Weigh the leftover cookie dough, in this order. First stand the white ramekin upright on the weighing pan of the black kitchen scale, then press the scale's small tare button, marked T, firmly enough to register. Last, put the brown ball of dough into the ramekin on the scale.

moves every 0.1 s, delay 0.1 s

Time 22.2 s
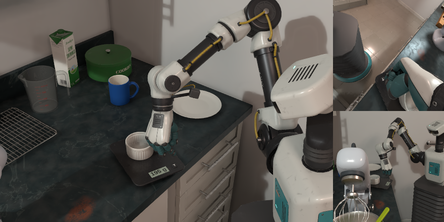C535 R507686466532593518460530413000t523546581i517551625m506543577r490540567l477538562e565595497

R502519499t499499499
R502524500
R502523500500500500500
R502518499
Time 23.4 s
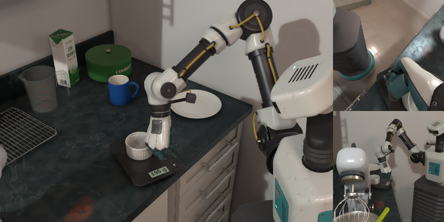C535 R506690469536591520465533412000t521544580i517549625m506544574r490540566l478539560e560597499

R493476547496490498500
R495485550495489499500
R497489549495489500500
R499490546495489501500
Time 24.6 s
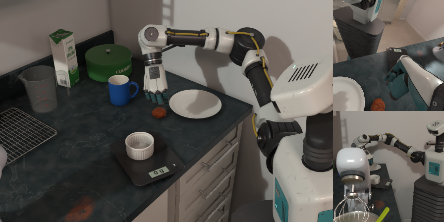C535 R502679521521597511500511401000t521544580i517548624m506544574r490540566l478539560e565629524

R490511540497492507500
R488519529498494507500
R489524519500497507500
R493518508
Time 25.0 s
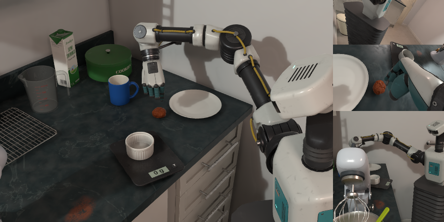C535 R497685535511599507509506401000t521544580i517548624m506544574r490540566l478539560e556625520

hold
R501499499
hold
R502498499500500500500
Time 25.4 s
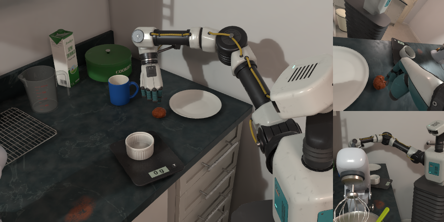C535 R495688537508599508509507401000t521544580i517548624m506544574r490540566l478539560e553626520

hold
hold
Rt500500502i500503501m500500501
Rt499499515i499518504m499501511
Rt497483537i501537504m499510532
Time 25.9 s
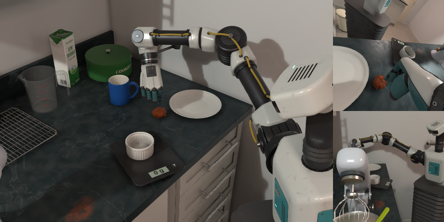C535 R495688537508599508509507401000t521544581i517548625m506544574r490540566l478539560e553626519

Rt495455541i504543501m499538546
Rt496450526i505538496m501559536
Rt498463507i506524495m501544518l501501500
Rt499481498m501525502
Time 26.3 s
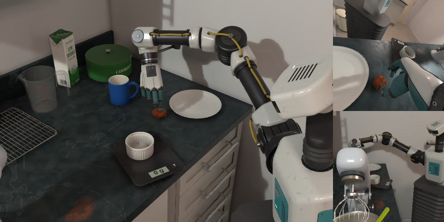C535 R495688537508599508509507401064t516507625i520594627m505578623r490540566l478538560e553626519

Rm501511500
hold
hold
hold
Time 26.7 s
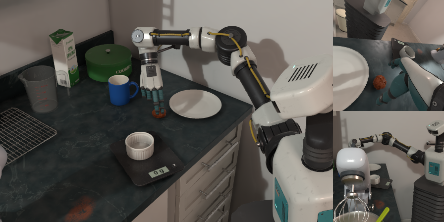C535 R495688537508599508509507401096t515488623i524606624m506606626r490540566l479539560e553626519

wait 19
R503506499t500504501i500497501m500497500
R503514500t500516501i500484501m500488499
R503521501t500516501
R502522500i500489500m500489500
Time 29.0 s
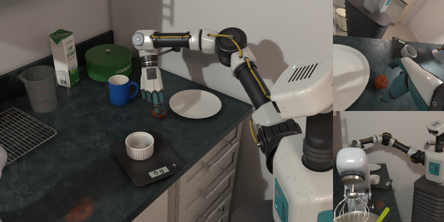C535 R495693538508599508509507401078t515501625i524592625m507596625r490540566l479539560e553628521

R502519499
R502514498m500495500
R502506499i500499500m500497500
hold
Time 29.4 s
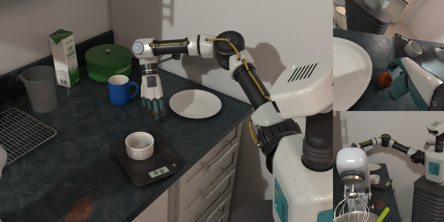C535 R495700538508599508509507401070t515505624i524589625m507590625r490540566l479539560e553631521

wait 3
R503498498
R504498499
hold
hold
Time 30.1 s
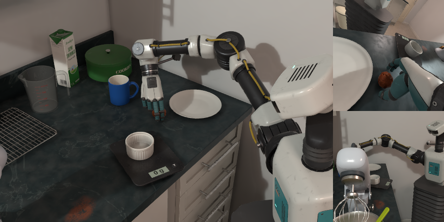C535 R496700538508599508509507401069t515505624i524589625m507589625r490540566l479539560e553631522

hold
Rt500505500i500495500m500495500
Rt500513500i500488500m500488500
Ri500488500m500488500
Rt500511500i500488500m500488500
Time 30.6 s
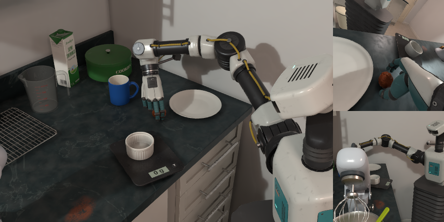C535 R496700538508599508509507401059t515510624i524583625m507584625r490540566l479539560e553632522

Rt500509500i500495500m500495500
Rt500502500i500495500m500495500
Rt500503500i500496500m500496500
Rt500501500i500499500m500499500
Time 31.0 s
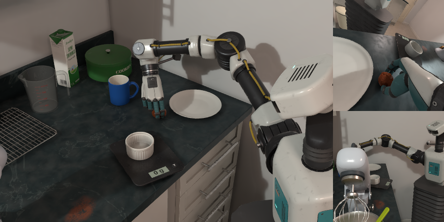C535 R496700538508599508509507401038t515519625i524573626m506573626r490540566l479539560e553632522

Rt500506499i500498499m500498499r500500499l500500499
Rt500511498i499495499m500495498r500500497l500500497
R503497498t501513498i499493499m500494498
R503490498r500500497l501500497
R502481498t501508498i500495499m500495499r500500497l501501497
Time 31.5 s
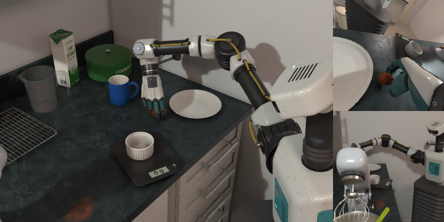C535 R496700538508599508509507401027t515527624i523568625m507569624r490540564l478539557e553632522

R501466495500502501500t500505499
R500455490500506501500t500502500i500498500m500498500r500500497l500500498
R497454476500510502500t499500500l500500498
R494462462500512502500t500499500r500501498
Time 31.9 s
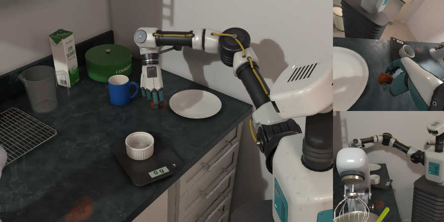C535 R495687536508599508504507400023t516528624i524566625m507567624r490540560l479540554e556628521

R490475449500513502500i500499500m500499500r500502500l500500501
R488484444500514502500r500501502
R487489442500514502500t500500501r500500503l500500502
R487490442500514503500i500500501m500500501l501500502
